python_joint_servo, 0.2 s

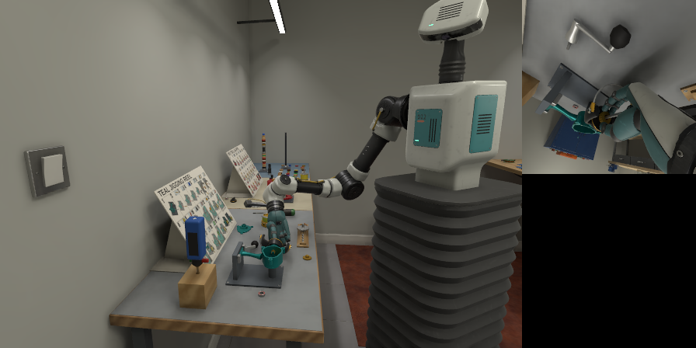R joints 8 27 95 75 -81 119, 472 -204 869, 39 92 -4, -10 0 -99, 20, tips 14 29 125, 24 63 125, 6 64 125, -10 40 65, -21 39 59. Torso joints 390. Base. Camera 852 628 1300, -37 -91 -21, -92 38 -2
arm.servo_j([0.137, 0.472, 1.662, 1.300, -1.422, 2.084])
arm.gripper.move(0.020)
arm.move_thumb(0.014, 0.029, 0.125)
arm.move_index(0.024, 0.063, 0.125)
arm.move_middle(0.006, 0.064, 0.125)
arm.move_ring(-0.010, 0.040, 0.065)
arm.move_little(-0.021, 0.039, 0.059)
torso.move(0.390)
base.move(0.000, 0.000, 0.000)

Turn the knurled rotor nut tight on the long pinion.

arm.servo_j([0.302, 0.463, 1.388, 1.496, -1.671, 2.264])
arm.gripper.move(0.004)
arm.move_thumb(0.017, 0.048, 0.119)
arm.move_index(0.022, 0.057, 0.124)
arm.move_middle(0.006, 0.057, 0.122)
arm.move_ring(-0.010, 0.040, 0.063)
arm.move_little(-0.020, 0.039, 0.056)
